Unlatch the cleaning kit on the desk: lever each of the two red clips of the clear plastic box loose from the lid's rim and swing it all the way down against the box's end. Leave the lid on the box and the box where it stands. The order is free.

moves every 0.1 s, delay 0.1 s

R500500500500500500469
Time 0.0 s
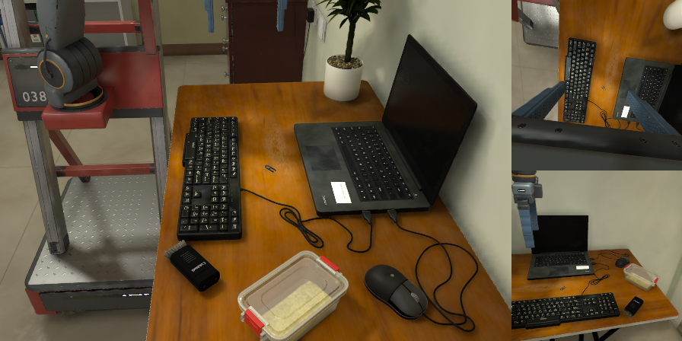C537 R497582477501600500600499507128e400521519

R501501494500499500500
R503503483499498499500
R506506471498496499500
R508507461497494499500
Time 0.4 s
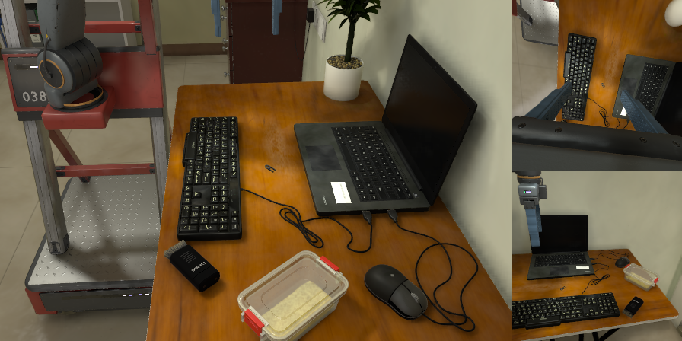C537 R498583472502600499600498509097e401521518

R510510455497493499500
R510510451497493498500
R510511450497493498500
R509512451496493498500
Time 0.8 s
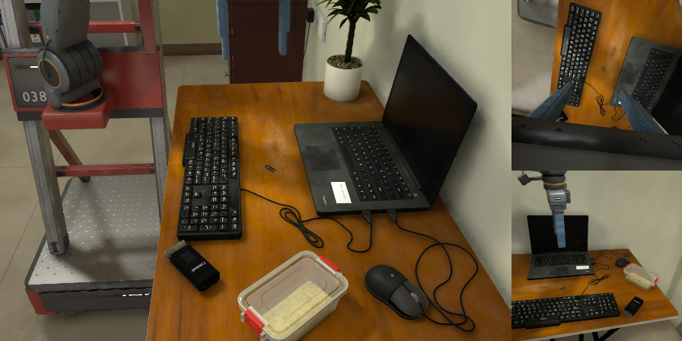C537 R502587452504600496598497519097e408524511

R510513451496493498500
R510513451496493498500
R511514450496493498500
R511514451496493498500
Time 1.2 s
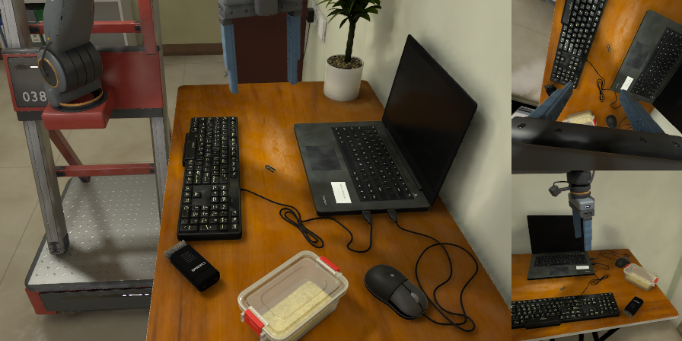C537 R507594428508599491595496531097e418530499

R510515452496493498500
R510516452496493498500
R510517453496493498500
R510519453496493498500
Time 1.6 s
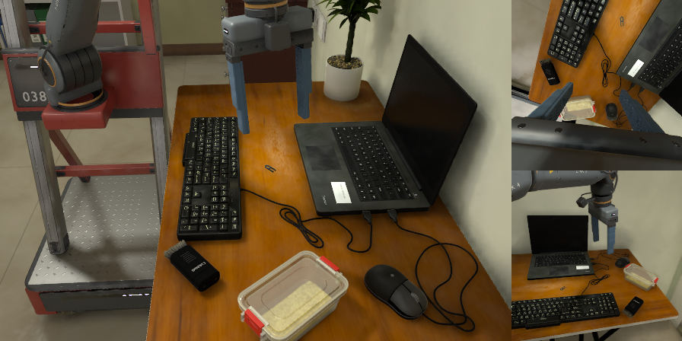C537 R511601407511599487591495542097e425538487

R510519454496493498500
R510520454496493498500
R510522453496493498500
R510523455496493499500
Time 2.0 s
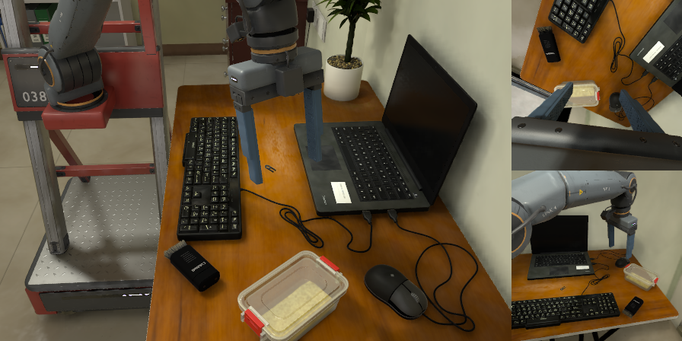C537 R516610387515597484586495551097e432549474

R510526456496493498500
R510528457496493498500
R508527461497493498500
R507526467497494498500
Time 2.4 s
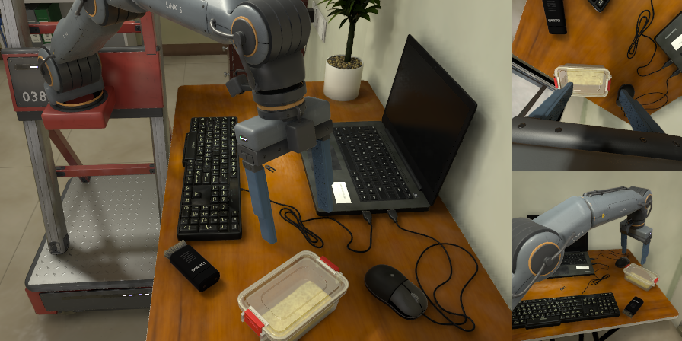C537 R520622369519596481580496560097e437565461

R505520475497495498500
R504514483498497499500
R503508491
hold
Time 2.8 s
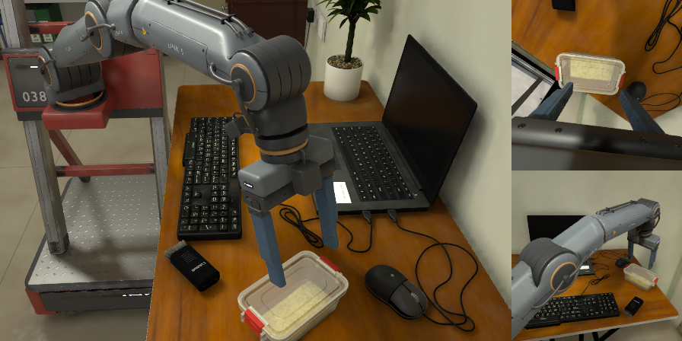C537 R521628361521596480576497564097e439573456

hold
hold
R501501500
R504509501499499499500
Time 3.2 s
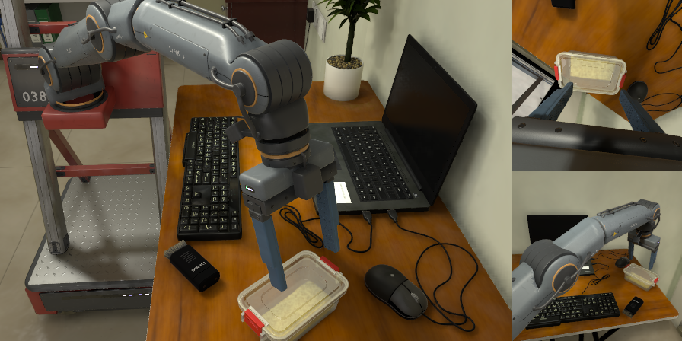C537 R521628360521596479576497564097e439574456

R506518502498499498500
R505519502
R502516500500500499500
R500513500
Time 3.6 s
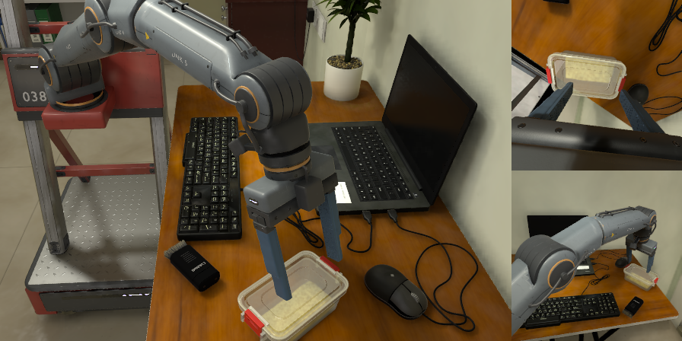C537 R524636361523595478576496565097e439572457

R499509500499500500500
R500508500
R500508500500500499500
hold
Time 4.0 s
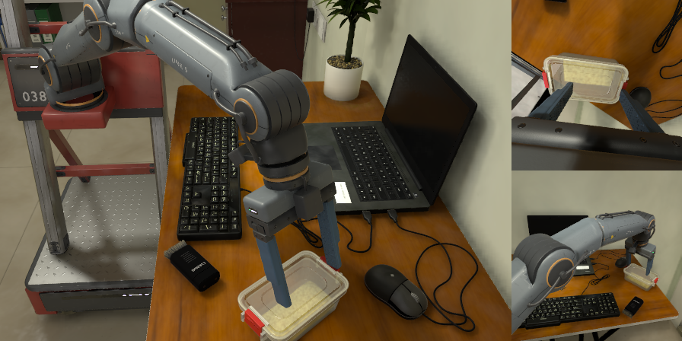C537 R523638361524594477576496565097e438570458

R500508500
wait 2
R501508501501500501515
R502509502
R504509503
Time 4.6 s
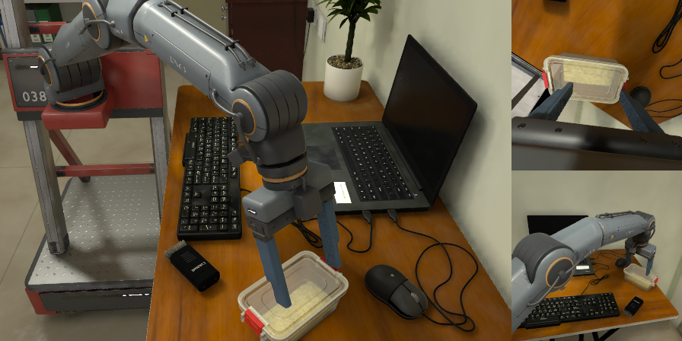C537 R523638361524594477576496565097e438570458

R504509503
R502509502
hold
hold
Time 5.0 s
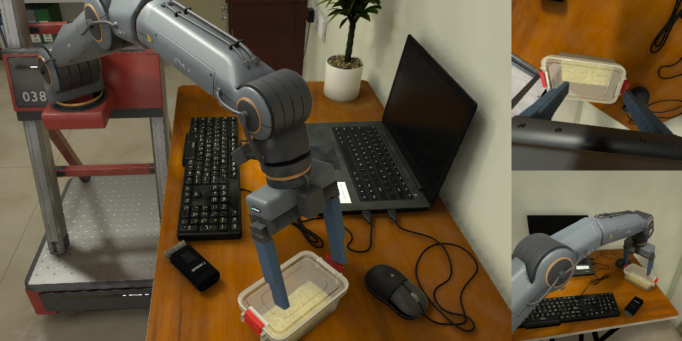C537 R524638362524594477576497565114e439570458

hold
hold
R501502500501500501500
R500497500500500501500
R499497498499500502500
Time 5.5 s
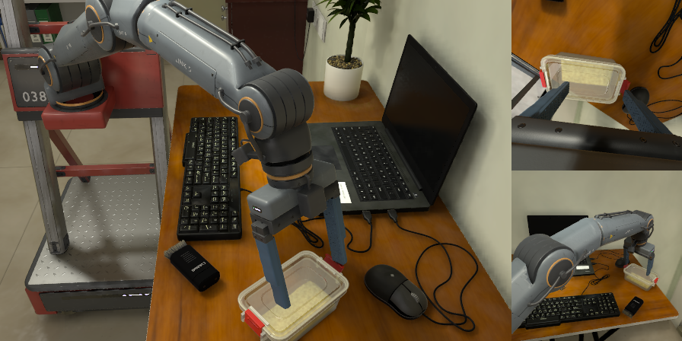C537 R525638362523595478576497565112e439571458

R498499498498500502500
R501503500498500503500
R504501504497500503500
R506504505496500505500
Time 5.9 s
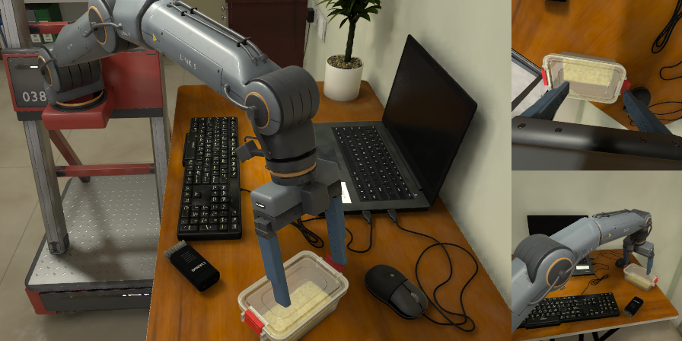C537 R525638362519595474576502565112e441571459

R505505505495500507500
R504507503495500507500
R503506502495500507500
R501507501495500507500
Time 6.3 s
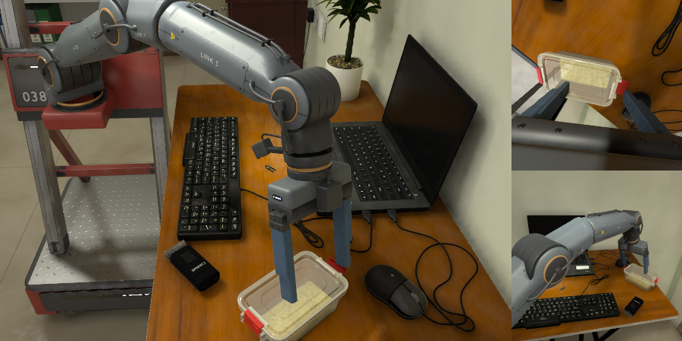C537 R527640364511594468575513565112e444573461

R500508500494500508500
R500509500494500508500
R500509500494501508500
R499509500495500507500
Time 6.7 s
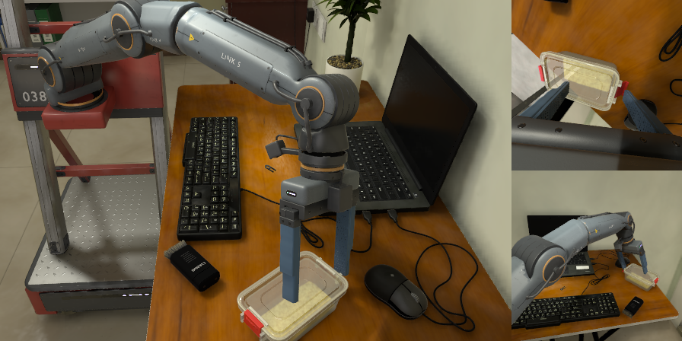C537 R527643363498591458572530562112e450577464

R500508500495500506500
R500506500
hold
hold
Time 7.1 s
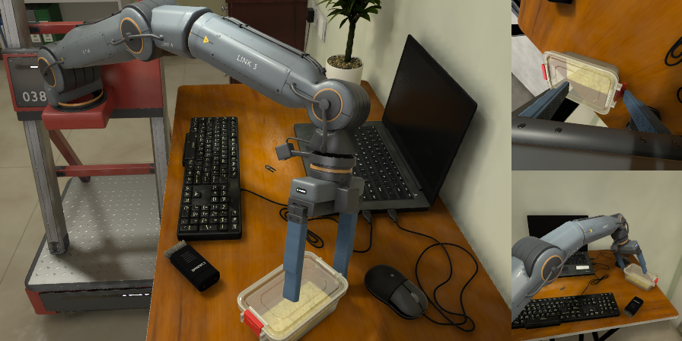C537 R526645363492588453570538560113e452578465

R499504499500500500493
R498505498500500501500
R498505499500500501500
R499504499
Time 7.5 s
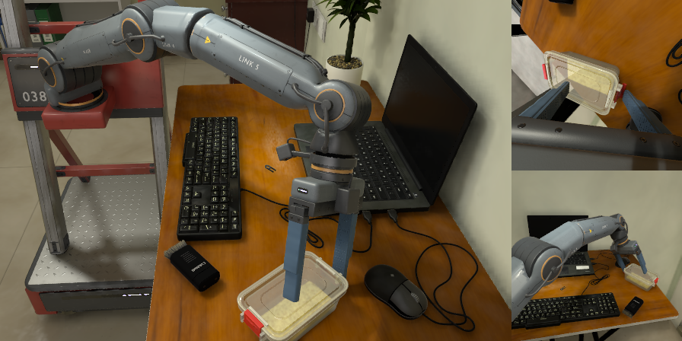C537 R526645363491587452570540560112e452578466

hold
hold
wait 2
R501500501502500498510
R502496502503500497504
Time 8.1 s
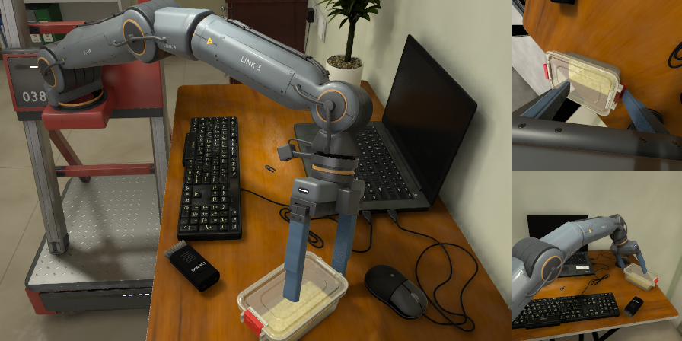C537 R526645363489587451569542559109e453579466

R503488503507500492500
R503483502511500486500
R500481500512500484500
R497483497511500485500
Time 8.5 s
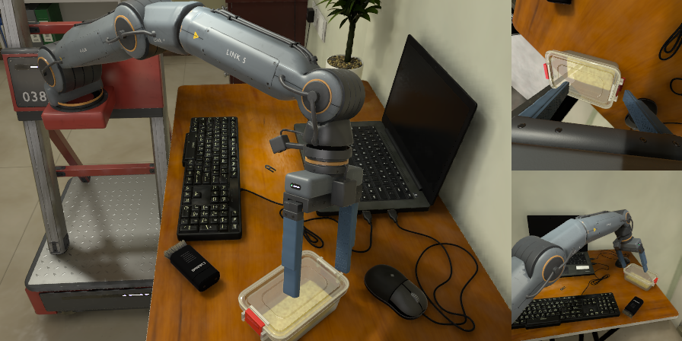C537 R527640364501592461574526563113e450577464

R489485491509499488500
R482488485508499490500
R479494482505500493500
R479501482
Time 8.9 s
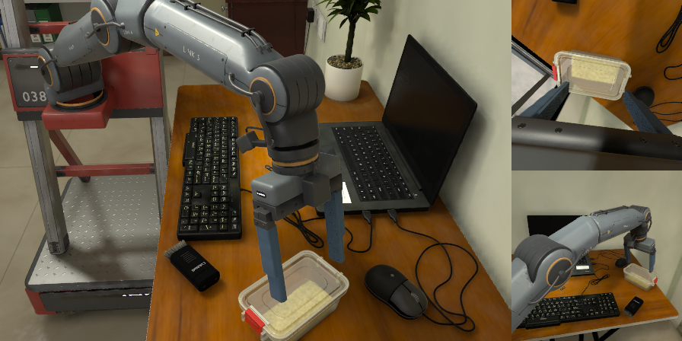C537 R521634359517595473576505565113e441572459

R484506487
R491510492
R496510497500500500500
R498510499
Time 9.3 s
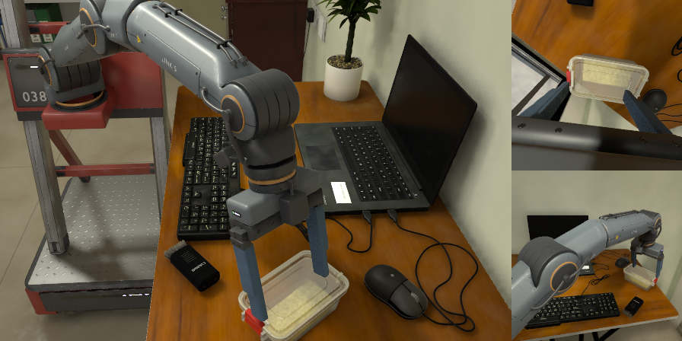C537 R516637354518595474576503565113e437571456

R500509500
R500508500
R500509500500500501500
hold
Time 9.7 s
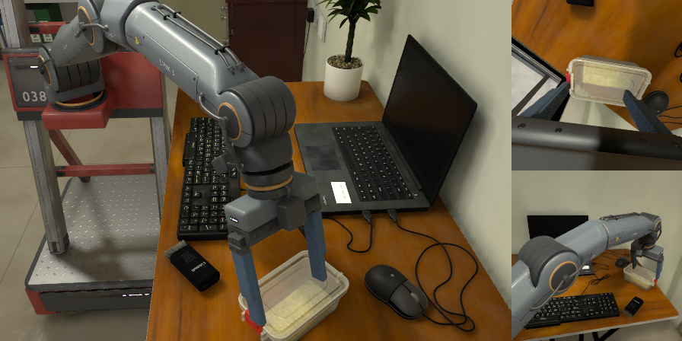C537 R516638354519594473576503565113e436571456

hold
R499509499500500501515
R498509498
R496509496
R495509496
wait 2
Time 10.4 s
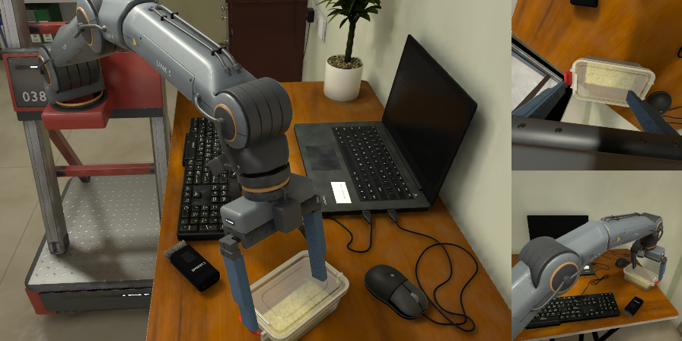C537 R514638353519594474576503565128e436571455

hold
R500508499
hold
hold
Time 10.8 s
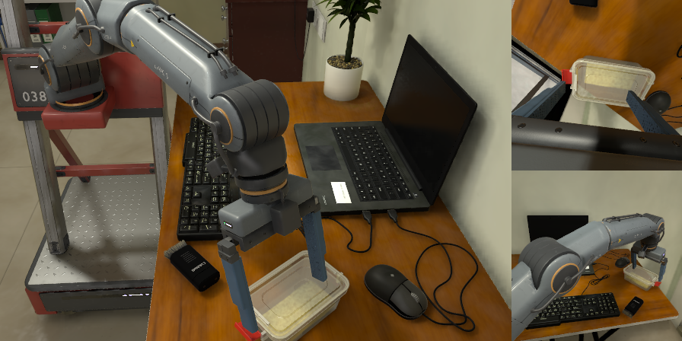C537 R514639353520595475576501565127e436571455

R499502499499500501500
R499497499501500500500
R497499497503500498500
R495503495504500495500
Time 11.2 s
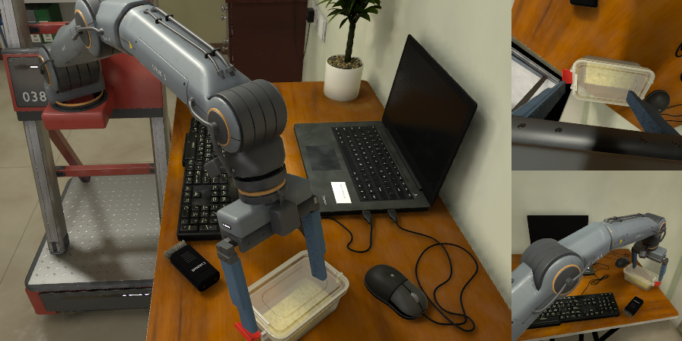C537 R514638352522595477576498565128e435573454

R495506496505500494500
R499505500505500494500
R500508500505500494500
R501509500505500494500
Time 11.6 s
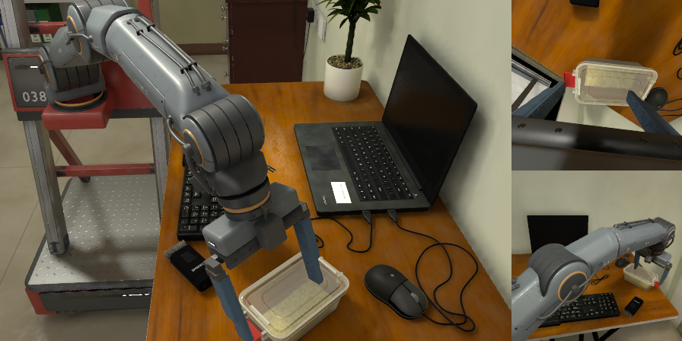C537 R513641352531594484575486565128e432574451

R501509500505500494500
R501510501506500493500
R501511501506501493500
R500510501506501494500
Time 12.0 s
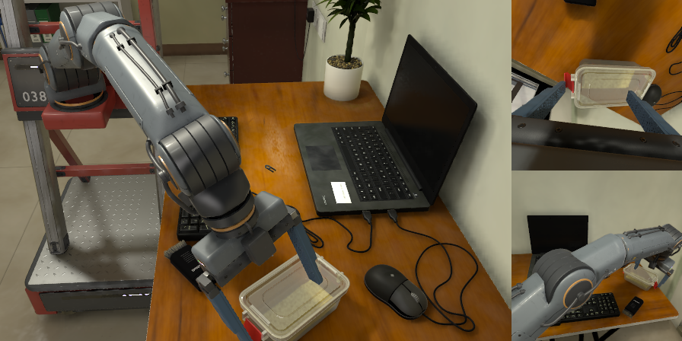C537 R513643352540591492573473563128e429575448

R500508500503500497500
hold
hold
R501505501500500501493
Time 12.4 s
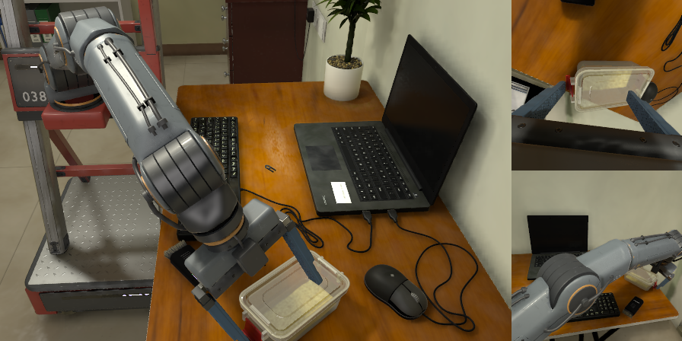C537 R513644352546589496571466562128e428577446

R502506502501500500500
hold
hold
hold
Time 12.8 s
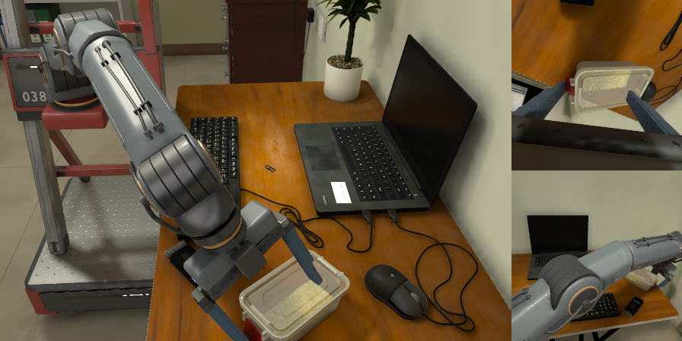C537 R514644352548588498570463561124e427578445

hold
hold
R500505500
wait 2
R499501499498500503504
R498497498
R497490496494500507500
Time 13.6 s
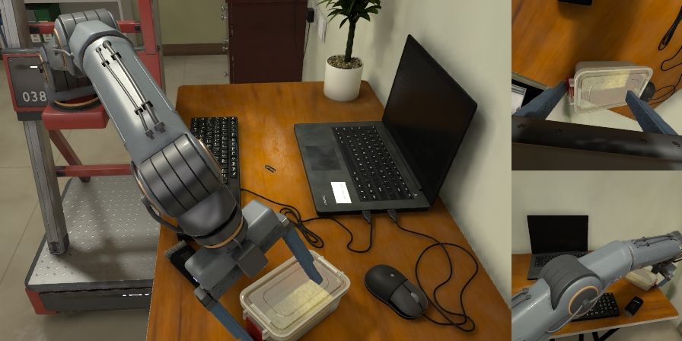C537 R514644352547588498571464561123e427578445

R498484495490499512500
R501480499489499513500
R502481502490500512500
R503469509490500511500
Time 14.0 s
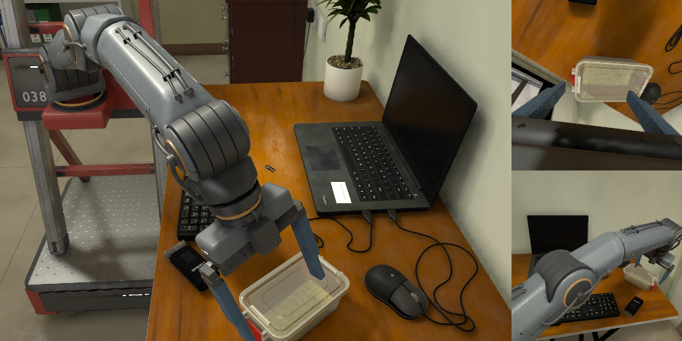C537 R513638351533593487574483565128e431576448

R504458514491500510500
R502454520494500507500
R500460522497500504500
R499473515
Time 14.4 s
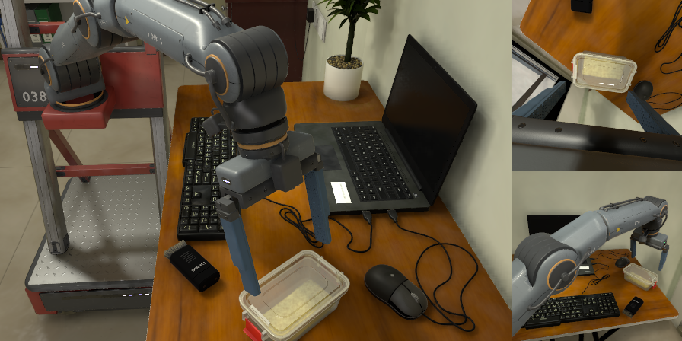C537 R515621358522595476575499566128e435568457

R500491506
hold
hold
hold
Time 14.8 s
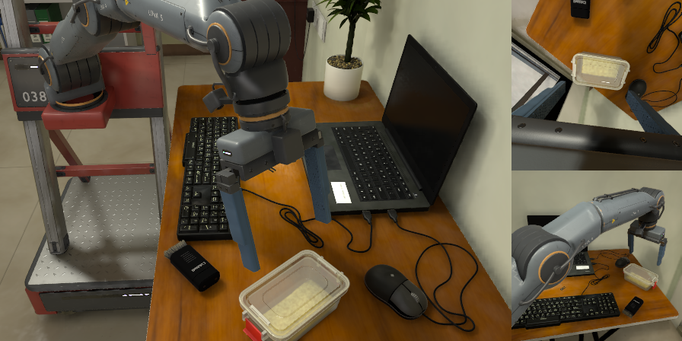C537 R514616361521595476575500566128e434564460

hold
hold
hold
hold
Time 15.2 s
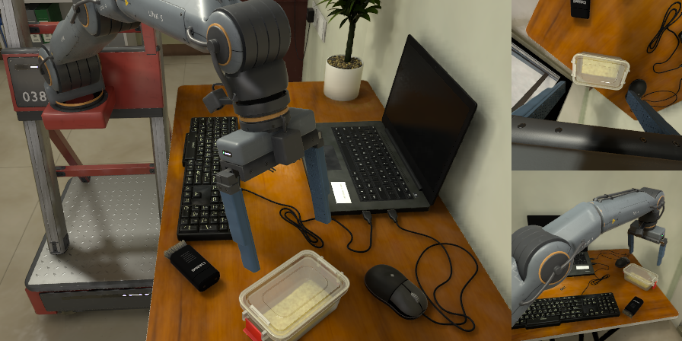C537 R514616361521595476575500566128e434564460

hold
hold
hold
hold
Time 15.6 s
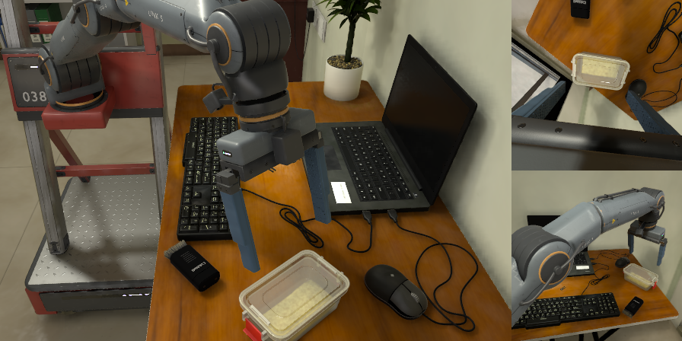C537 R515616361521595476575500566128e434564460

done
